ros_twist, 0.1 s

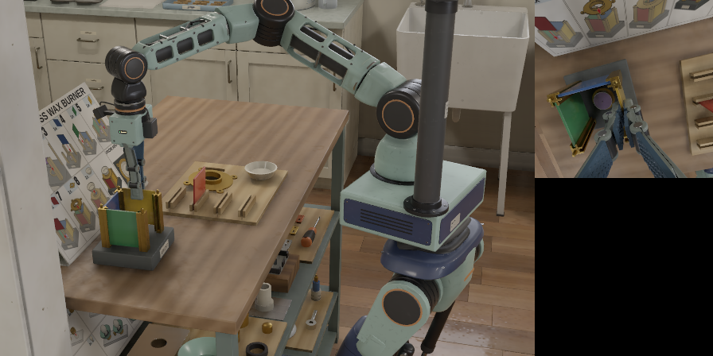R 488 359 132, -1 0 -100, 34 -94 0, 3. Base. Camera -626 1504 882, 51 -75 -42, -83 -56 -1

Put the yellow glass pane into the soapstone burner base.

twist: {linear: {x: 0.000, y: 0.002, z: -0.020}, angular: {x: 0.00, y: 0.00, z: 0.00}}
gripper: {position: 0.000}
cmd_vel: {linear: {x: 0.000, y: 0.000}, angular: {z: 0.00}}
